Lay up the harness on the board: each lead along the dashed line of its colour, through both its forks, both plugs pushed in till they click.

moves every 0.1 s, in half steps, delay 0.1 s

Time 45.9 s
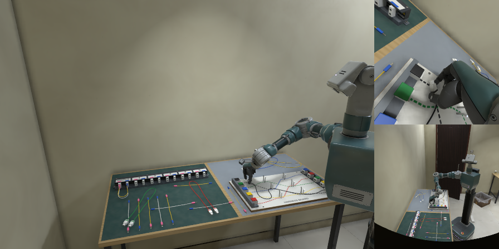C517 R583676550499600500477500597012t515527624i515565625m507543566r490541558l478541552e662599556

Rt500499500m500500502r500500502l501498503
Rm500500502r500500502
R501494499m500500502r500500502
R501486499m500500502r500500502l500500501
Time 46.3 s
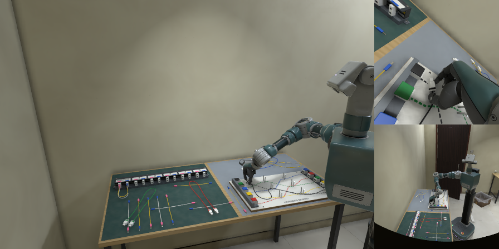C517 R584677550499600500477500597015t515525624i516568625m507543571r490540562l479538557e662600556

R500474497500506500500m500500502r500500502
R500466497500514500500m500500502r500500502l500501501
R501462499500528500500e483486502
R503462497500538500500t500502500i500498500l500501501
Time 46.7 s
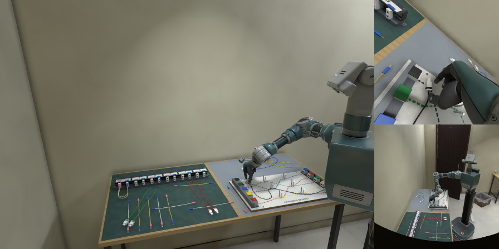C517 R584673550499600500481500598015t515526624i516568625m507543573r490540565l479538558e662598556

R503466497501546499500t500504499i500495499
R504470499501548499500t499501500i499498500l500500501
R501478499500538500500t500505499i500495499r500500499l501500500
R501486499500524500500t500499500i500501500r499500500
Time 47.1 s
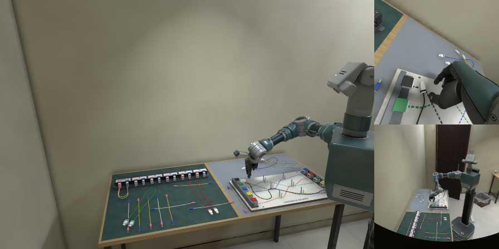C517 R584666551499600500511500599011t515528624i515565625m507543574r490540566l479539559e657597556

hold
Rt500498501
R500498497
R500498497500500500500
hold
